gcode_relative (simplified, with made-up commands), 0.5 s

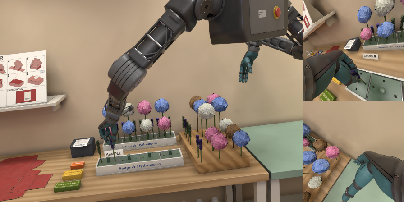R 250 -395 340, -25 49 -84, 77 -43 -48, 96, tips 15 -12 123, 21 106 124, 4 106 125, -13 107 122. L 542 329 139, 1 -4 -100, -100 -8 -1, 7, tips 15 -32 124, 24 -55 126, 6 -55 125, -10 -41 62. Base. Camera -634 1067 617, 74 -64 -21, -67 -74 -11

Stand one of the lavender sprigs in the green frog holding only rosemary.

T2 G91 G1 X0.0 Y0.1 Z-0.7 A0.0 B0.0 C0.0 S7.7
T2 M100 (thumb) -0.9 5.1 0.7
T2 M100 (index) 0.9 -3.3 0.8
T2 M100 (middle) 0.1 -1.0 0.6
